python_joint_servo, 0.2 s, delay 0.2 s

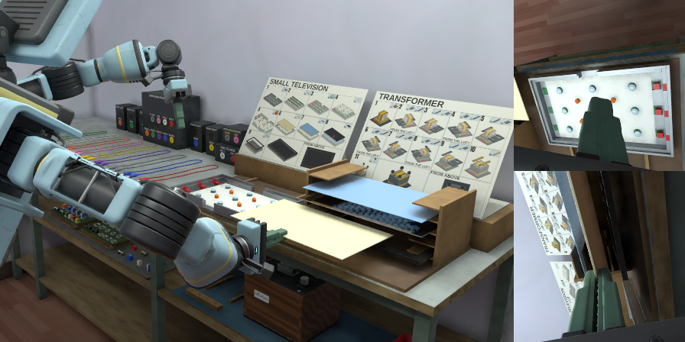R joints 88 84 -97 113 -57 -48 48, 551 -460 869, 100 -2 -1, -1 0 -100, 1. L joints 134 3 -84 40 111 -96 17, 633 9 1047, -8 -32 -94, 40 86 -33, 0. Torso joints 357. Base. Camera -333 -1208 1353, 70 66 -28, 69 -72 3
right.servo_j([1.538, 1.469, -1.688, 1.979, -1.002, -0.837, 0.836])
right.gripper.move(0.001)
left.servo_j([2.332, 0.044, -1.466, 0.692, 1.940, -1.668, 0.296])
left.gripper.move(0.000)
torso.move(0.357)
base.move(0.000, 0.000, 0.000)

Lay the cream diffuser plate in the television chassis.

right.servo_j([1.611, 1.235, -1.783, 2.147, -0.789, -1.123, 0.509])
right.gripper.move(0.000)
left.servo_j([2.331, 0.046, -1.466, 0.695, 1.940, -1.667, 0.297])
